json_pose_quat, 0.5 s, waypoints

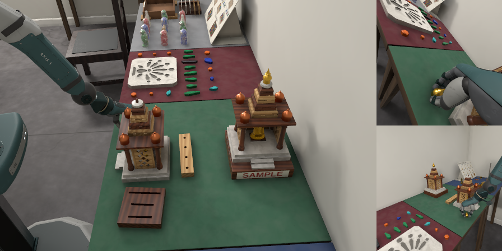R 483 153 17, -1 0 -100, 95 31 -1, 15, tips 15 32 124, 24 61 125, 7 62 125. Base. Camera 570 -725 766, 12 74 -66, 98 -19 -4
{"arm": {"position": [0.483, 0.153, 0.017], "rotation": [0.002, -0.588, -0.809, 0.002], "gripper": 0.015, "thumb": [0.015, 0.032, 0.124], "index": [0.024, 0.061, 0.125], "middle": [0.007, 0.062, 0.125]}, "base": [0.000, 0.000, 0.000]}

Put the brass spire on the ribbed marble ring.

{"arm": {"position": [0.484, 0.151, 0.221], "rotation": [0.001, -0.590, -0.807, 0.001], "gripper": 0.000, "thumb": [0.015, 0.039, 0.122], "index": [0.024, 0.059, 0.125], "middle": [0.007, 0.058, 0.124]}}
